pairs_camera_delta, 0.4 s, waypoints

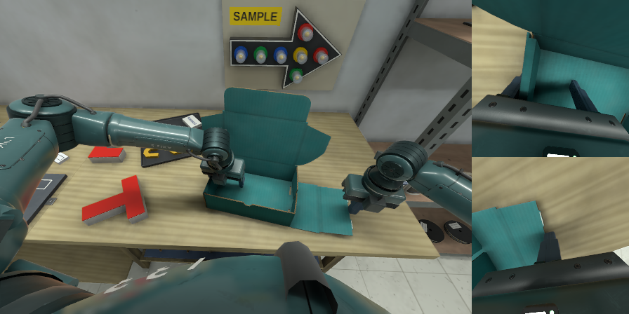R 318 140 530, 3 64 77, 97 17 -18, 0. L -26 73 613, 9 48 87, 97 18 -19, 80. Base. Head 15 46. Camera 508, 0 -70 -72

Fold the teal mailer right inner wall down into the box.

R: position x=-22 y=-27 z=-17 rotation rx=+2.1 ry=-6.6 rz=+6.6 grip=+1 | L: position x=-1 y=+8 z=+8 rotation rx=+0.1 ry=-1.2 rz=+0.9 grip=+1 | base forward=-1 left=+0 turn_left=+0.0 | head pan=-0.1 tilt=+0.0
